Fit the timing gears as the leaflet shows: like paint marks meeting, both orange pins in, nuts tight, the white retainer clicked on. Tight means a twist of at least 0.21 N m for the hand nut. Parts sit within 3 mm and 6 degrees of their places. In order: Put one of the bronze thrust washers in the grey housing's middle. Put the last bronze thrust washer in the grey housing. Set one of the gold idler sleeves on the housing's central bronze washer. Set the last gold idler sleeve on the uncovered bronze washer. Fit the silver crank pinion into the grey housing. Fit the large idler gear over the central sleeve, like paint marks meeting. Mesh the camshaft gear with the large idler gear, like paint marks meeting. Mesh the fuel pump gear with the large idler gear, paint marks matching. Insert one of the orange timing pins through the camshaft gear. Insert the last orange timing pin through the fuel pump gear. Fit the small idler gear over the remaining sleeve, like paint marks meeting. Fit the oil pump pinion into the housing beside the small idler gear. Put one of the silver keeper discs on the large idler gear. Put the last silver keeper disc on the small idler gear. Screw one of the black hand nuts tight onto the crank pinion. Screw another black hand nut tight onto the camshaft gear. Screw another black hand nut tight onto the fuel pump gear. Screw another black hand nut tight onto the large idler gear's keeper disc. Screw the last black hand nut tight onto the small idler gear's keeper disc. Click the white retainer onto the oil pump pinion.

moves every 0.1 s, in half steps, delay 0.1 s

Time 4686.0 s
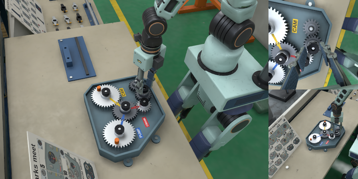C549 R524679410500600500572500570040e570534417

hold
hold
hold
hold
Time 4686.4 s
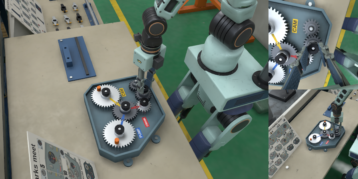C549 R524679410500600500572500570031e570534417

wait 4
R500500500500500500515
R500500500500500500509
hold
hold
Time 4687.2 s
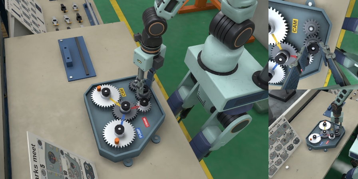C549 R524679410500600500572500570041e570534417

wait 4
R500500500500500500478
hold
hold
hold
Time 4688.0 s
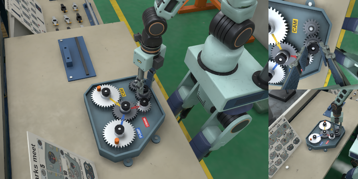C549 R524679410500600500572500570033e570534417

hold
hold
hold
hold
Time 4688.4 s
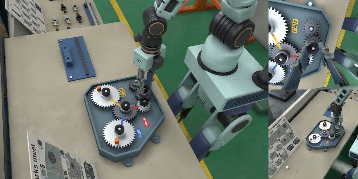C549 R524679410500600500572500570031e570534417

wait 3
R500500500500500500515
R500500500500500500509
hold
hold
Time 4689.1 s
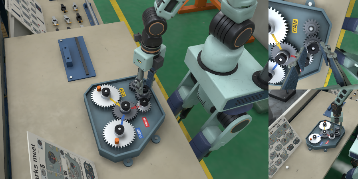C549 R524679410500600500572500570040e570534417

hold
hold
hold
hold
R500500500500500500478
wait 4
